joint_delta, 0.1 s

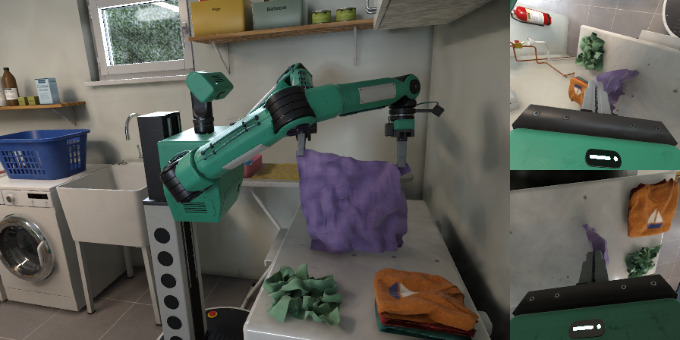R joints 122 15 -114 62 -65 99 41, 698 -138 285, 0 -19 -98, 0 -98 19, 2. L joints 135 19 -103 111 137 -40 79, 413 -132 314, 0 -64 -77, 0 77 -64, 2. Torso joints 555. Base. Camera 528 -1168 551, -24 94 -26, 97 23 -6

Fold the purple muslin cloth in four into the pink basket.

R492467487492489504515499 L499526483531493513493498 T499 B500500500
